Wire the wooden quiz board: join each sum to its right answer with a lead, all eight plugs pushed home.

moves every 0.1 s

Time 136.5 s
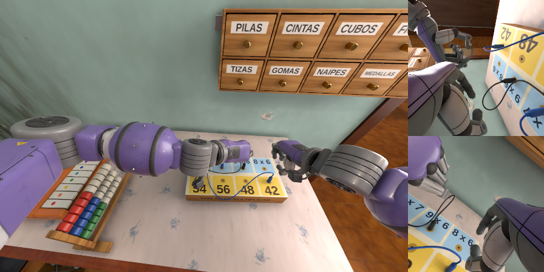C544 R562593319499599517495483598011t517528606i518565607m507543573r490540565e619558235 L526590329512564576401507510011t517472607i517434607m506457574r490460566e424549298

R502445536508487500500r500500501 L455461504481485491500e459472487
R502444537509485501500 L446460506480484489500e450471478
R502447533510484502500 L441461506479484486500e445471468
R501452523510483503500 L437462506480485484500
R500457512510483503500 L434462506481485482500
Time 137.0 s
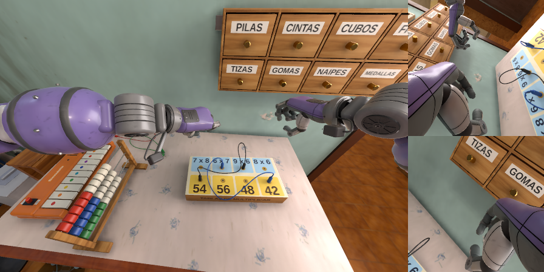C544 R562566335489594531469467589011t517528606i518565607m507543574r490540566e620551242 L497570331512584552407528477011t517472607i517434607m506457574r490460566e399535285

R499467499509483504500 L435466506483486481500
R498473488509484504500 L438468506485488481500
R498481480509485505500 L443472506487490482500
R498486475508485505500 L448475505489491482500
R498490477506487504500 L457480503492492483500
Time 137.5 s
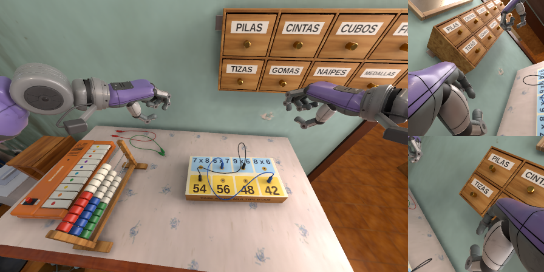C544 R561554327472587540450451571011t517528606i518565607m507543574r490540566e625542231 L467555333533587536427548451011t517472607i517434607m506457574r490460566e380529257

R498491483505489504500 L467485502494493486500
R499495491 L481491502496496491500
R500499497 L494497501
hold
hold
hold
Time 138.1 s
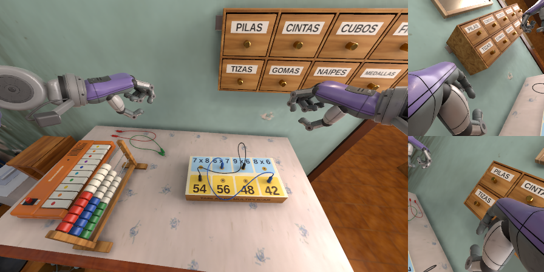C544 R560552324467585541446447566011t517528606i518565607m507543574r490540566e626537226 L461552334541585534435553446011t517472607i517434607m506457574r490460566e377529249

hold
R500503500 L500504500
R500511500e500512501 L500511500499500500500e500513501
R500520500e500525502 L500520500e500525502
R500526500499499500500e500533503 L500526500e500532502
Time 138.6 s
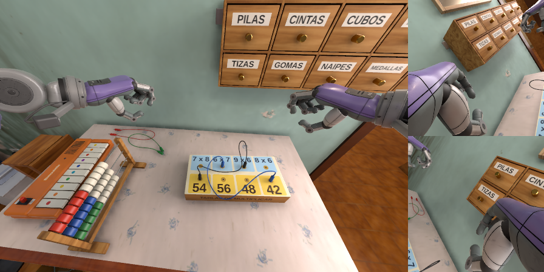C544 R560553323467585541446448566011t517528606i518565607m507543574r490540566e626538225 L461553332541585533435552445011t517472607i517434607m506457574r490460566e377530248

R500525500e499532502 L500525500e500530501
R500524500e499531501 L500524500e500527500
R500521500e499531501 L500520500e500525500
R500512500501500500500e498528502 L500512500501500500500e500521501
R500504500e498520502 L500504500e499513501
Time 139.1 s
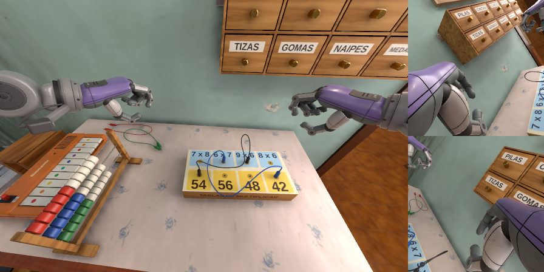C544 R560552320466585541446447565011t517528606i518565607m507543574r490540566e625543223 L460552330540585533435552446011t517472607i517434607m506457574r490460566e376532246

Re499509501 Le500505500
hold
hold
R500501500
L500500500
B498502498
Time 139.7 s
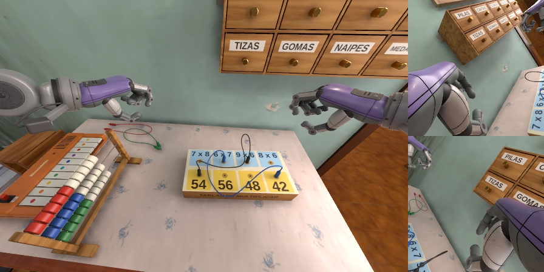C544 R560552320466585541446447565011t517528606i518565607m507543574r490540566e625545224 L460552330541585534435553446011t517472607i517434607m506457574r490460566e376533246

B497506495
B495510491
B493514488
B491518485
B489522482
